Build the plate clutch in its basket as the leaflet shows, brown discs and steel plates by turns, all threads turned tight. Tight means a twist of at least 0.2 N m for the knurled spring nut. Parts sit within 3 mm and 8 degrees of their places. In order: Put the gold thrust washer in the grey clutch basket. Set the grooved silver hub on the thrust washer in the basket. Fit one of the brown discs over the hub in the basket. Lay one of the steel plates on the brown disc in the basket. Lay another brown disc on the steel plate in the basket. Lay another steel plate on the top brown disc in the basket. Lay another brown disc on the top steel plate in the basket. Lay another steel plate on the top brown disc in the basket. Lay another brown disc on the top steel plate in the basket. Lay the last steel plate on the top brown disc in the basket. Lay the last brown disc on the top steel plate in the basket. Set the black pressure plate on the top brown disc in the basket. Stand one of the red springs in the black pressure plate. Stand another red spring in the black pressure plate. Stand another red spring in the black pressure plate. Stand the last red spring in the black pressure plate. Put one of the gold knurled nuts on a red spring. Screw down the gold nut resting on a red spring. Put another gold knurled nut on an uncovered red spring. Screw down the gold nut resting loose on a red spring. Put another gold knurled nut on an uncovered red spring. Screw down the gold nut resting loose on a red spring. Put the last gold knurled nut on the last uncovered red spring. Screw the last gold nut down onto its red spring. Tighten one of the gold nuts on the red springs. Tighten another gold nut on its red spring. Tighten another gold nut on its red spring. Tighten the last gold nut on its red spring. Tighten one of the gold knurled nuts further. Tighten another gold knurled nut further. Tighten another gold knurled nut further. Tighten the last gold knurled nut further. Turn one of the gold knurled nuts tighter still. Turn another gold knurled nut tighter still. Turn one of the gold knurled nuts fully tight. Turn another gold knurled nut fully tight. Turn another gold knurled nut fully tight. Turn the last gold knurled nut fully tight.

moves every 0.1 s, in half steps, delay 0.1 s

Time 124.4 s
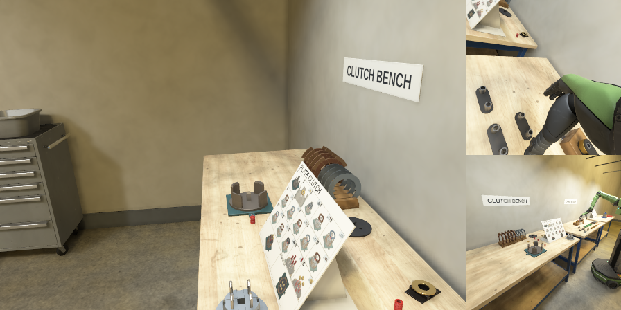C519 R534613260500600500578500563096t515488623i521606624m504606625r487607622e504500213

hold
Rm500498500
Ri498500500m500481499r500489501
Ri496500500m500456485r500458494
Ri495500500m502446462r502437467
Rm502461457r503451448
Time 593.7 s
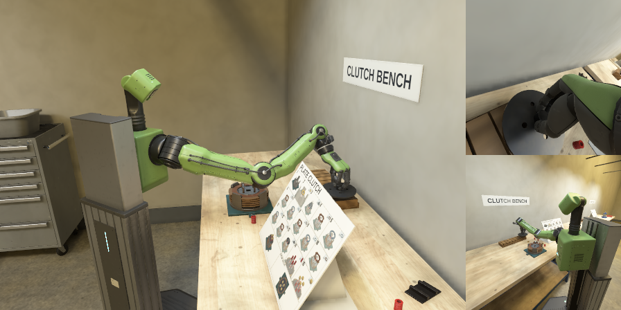C519 R598641555500600501558501419014t514530624i524559625m506560625r490543556e522623546

hold
R500486504500496498500
R500472508500490498500
R501462512498484496500
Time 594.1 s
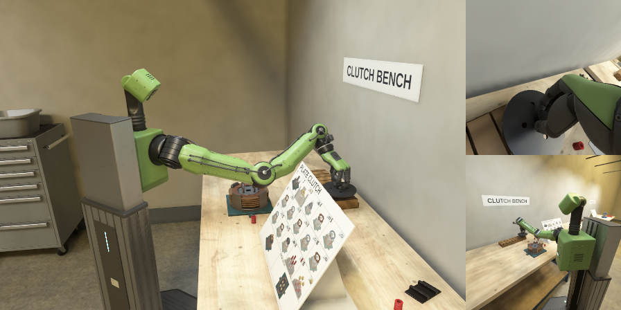C519 R599640556501600501560501420014t514530624i524559625m506560625r490543556e522623546

R499458512498484496500t503513497
R499464510500486496500
R500472508500490498500
R500484504
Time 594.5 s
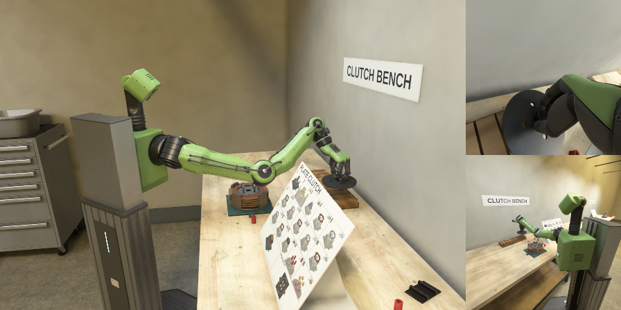C519 R599633558503600501568499427015t515530624i524559626m506560625r490543556e523621546

hold
R498498500
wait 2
R498492500
R498482500e500484500
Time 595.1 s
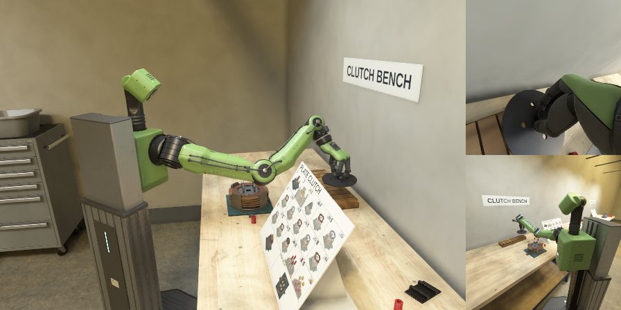C519 R599632558503600501569499428015t515530624i524559626m506560625r490543556e523620546

R500470500e500470500
R500458502e500460500
R498450502e500454500
R498442500e500450500
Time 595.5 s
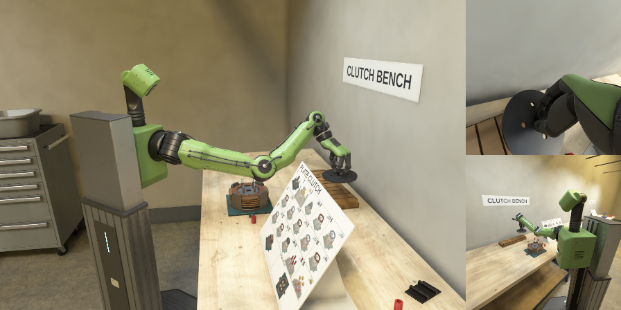C519 R599626558503600501569499428015t515530625i524559626m506560625r490543556e523615546

R500438500e502448500
R500444500e500450500
R500448500e500452500
R500450502e500454500
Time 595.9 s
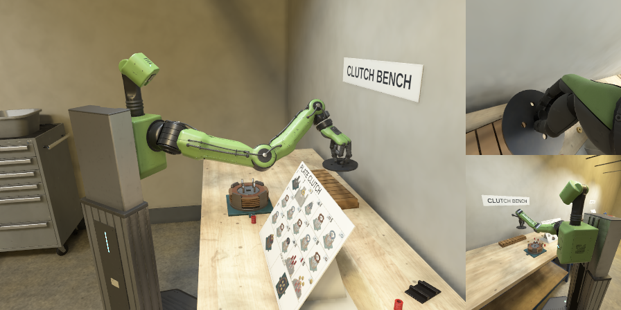C519 R599614558503600501570499428015t515530625i524559626m506560625r490543556e523604546

R500450502e500454500
R498452502e500454500
R498450500498500500500e500454500
R500450500e500454500
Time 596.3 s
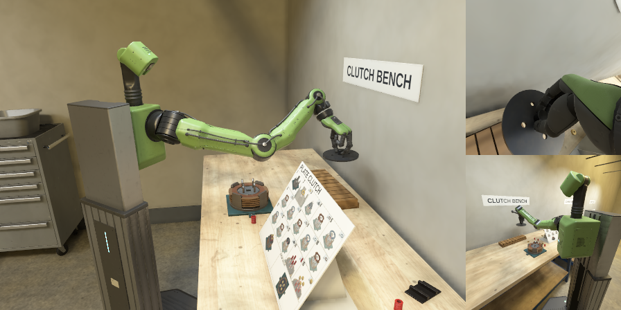C519 R599605558503600501569499428015t515530625i524559626m506560625r490543556e523594546

R500450500e500454500
R498450502e500454500
R498448502e500452500
R498450502e500454500
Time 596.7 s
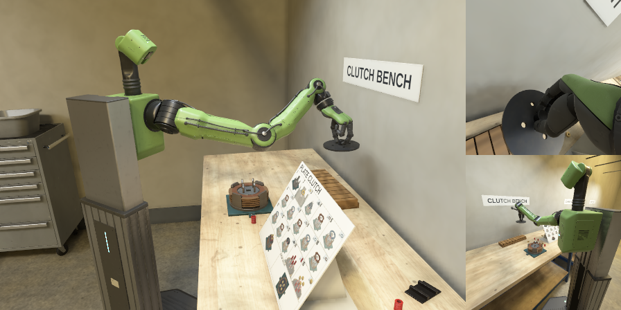C519 R599595558503600501570498428015t515530625i524559626m506560625r490543556e523584546

R500450500e500452500
R500454500t501513496e500454500
R500462500e500458500
R498474500e500470500
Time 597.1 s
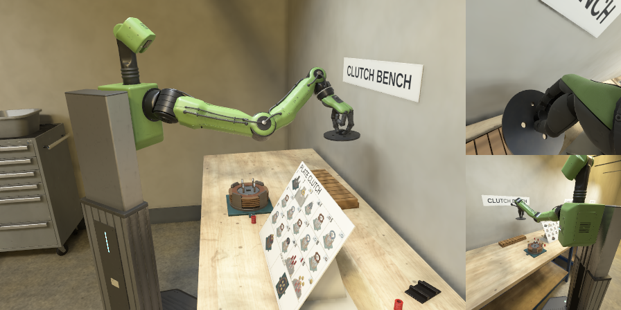C519 R599585558503600501570498428015t515530624i524559626m506560625r490543556e523574546

R498486500
hold
hold
hold
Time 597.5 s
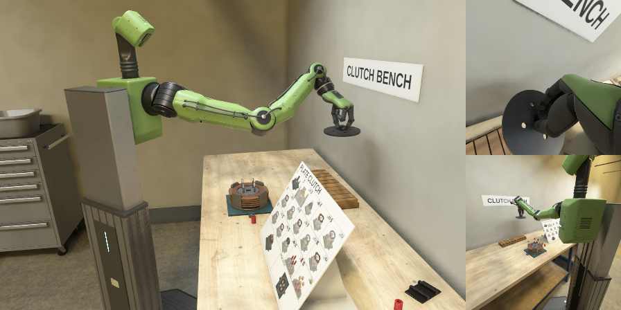C519 R599582558503600501570498428014t515530624i524559626m506560625r490543556e523571546

hold
B499500502
B492500512
B480499529
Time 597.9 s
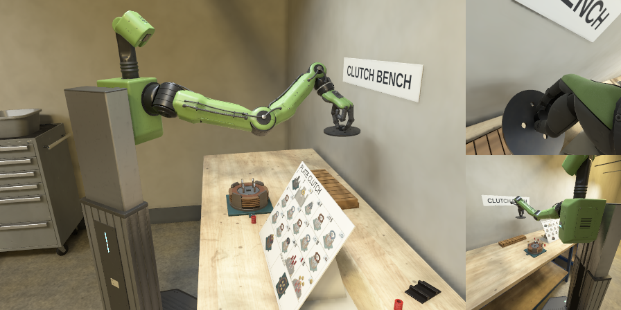C519 R599582559503600501570498428014t515530624i524559626m506560625r490543556e523571546

R494496500 B467499548
R490492500 B459498560
B455497566
R498496502 B455497566
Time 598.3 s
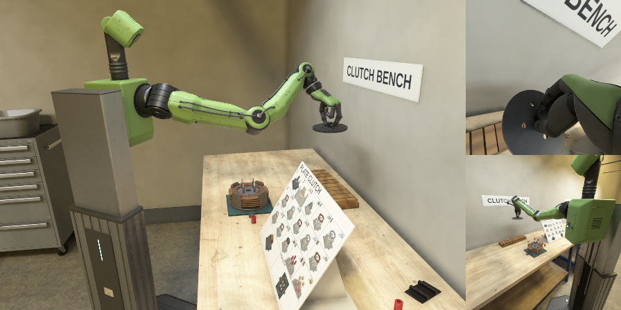C519 R590582576503600501579498439014t515530624i524559626m506560625r490543556e518571551

B460498558
B469499545
R502498498 B480499529
R502498500 B490500511
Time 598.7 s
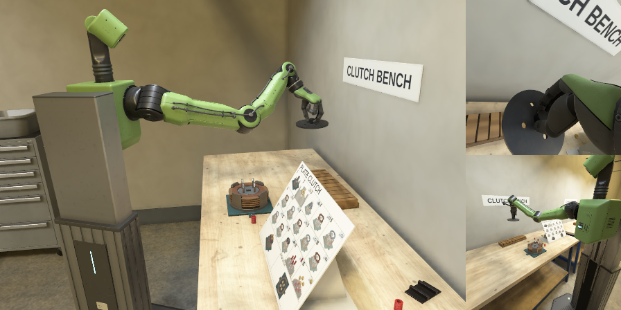C519 R577582593503600502588498452014t515530624i524559626m506560625r490543556e509571558

R502500500 B489500500
B478500497
R500496494t503514496i498491498 B463500497
B451500496
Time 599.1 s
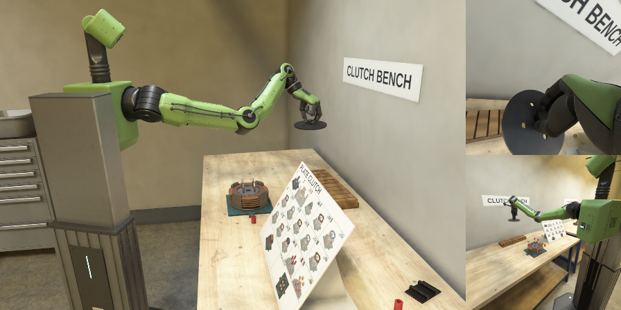C519 R576583589503600501588498453014t515530624i524559626m506560625r490543556e507571554

B442500495
B438500495
B438500495
Rt502514496m501496499 B442500495
